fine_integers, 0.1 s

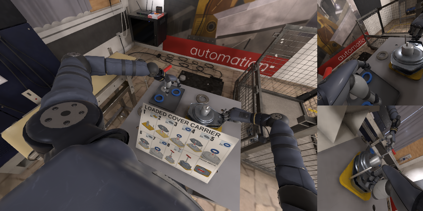R 622 -86 759, 21 27 -94, -22 95 23, 0, tips 15 56 114, 22 47 120, 5 52 121, -10 41 64, -22 39 59. L 557 276 846, 3 -23 -97, -97 25 -8, 90, tips 15 6 125, 23 -99 125, 7 -99 125, -10 -40 66, -21 -39 60. Base. Head 38 54. Camera 108 45 1357, 46 36 -81, 62 -79 0
62156,-8556,75936,-2851,28595,3720,0,1513,5569,11428,2241,4688,12040,468,5189,12082,-997,4113,6382,-2154,3871,5907,55674,27646,84555,18333,-23796,3037,8988,1475,608,12481,2333,-9890,12548,676,-9871,12545,-969,-4036,6615,-2148,-3910,5966,0,0,0,6640,9416

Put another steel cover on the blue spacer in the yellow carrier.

62135,-8408,75876,-2851,28593,3732,1975,1271,2931,12264,2677,6394,12687,499,6341,12562,-998,4107,6468,-2124,3874,5917,55426,30302,82806,20025,-21974,3420,8999,1482,600,12490,2327,-9903,12542,671,-9839,12544,-970,-4035,6587,-2133,-3938,5952,2,0,-2,6637,9414
